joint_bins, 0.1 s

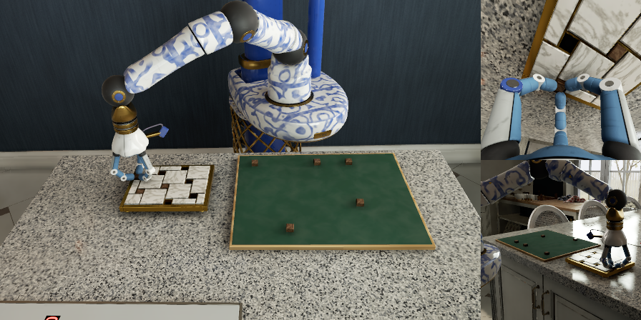R joints 45 58 -45 74 42 64 -70, 263 -534 26, 1 -1 -100, 91 -40 1, 15, tips 0 -16 133, 14 8 133, -14 7 133. Torso joints 522. Base. Camera 1227 -547 694, -79 25 -56, 33 94 -5

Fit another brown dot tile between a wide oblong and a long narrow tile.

128 128 128 128 128 128 128 29 128 128 128 130 129 128 126 129 128 128 128 128 128
